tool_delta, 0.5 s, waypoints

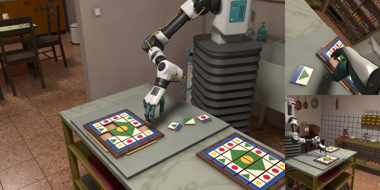R 40 670 1118, -1 100 0, -63 -1 -78, 61, tips 14 9 124, 24 85 126, 6 84 125, -10 41 66, -21 39 59. Base. Camera 751, -1 45 90, 100 3 0

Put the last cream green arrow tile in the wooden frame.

R554449516501500488499t500500500i500500500m500500500r500500500l500500499 B500500500
